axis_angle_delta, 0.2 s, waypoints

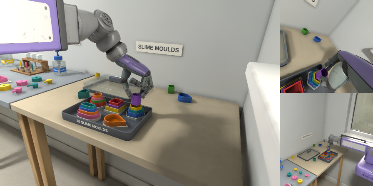R 628 -73 86, 0 0 -100, 58 -81 0, 25, tips 15 27 122, 24 66 123, 6 67 122, -8 29 66, -17 31 59. Base. Camera 182 -326 293, 82 44 -37, 49 -87 3

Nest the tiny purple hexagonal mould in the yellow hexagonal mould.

position: -0.1 -0.1 -0.1; rotation: 0.03 -0.47 -0.88 2.3; gripper: 1.0; thumb: 0.1 0.9 -0.2; index: -0.1 -0.6 -0.1; middle: 0.0 -0.3 -0.1; ring: 0.0 0.0 -0.1; little: 0.1 0.0 0.1
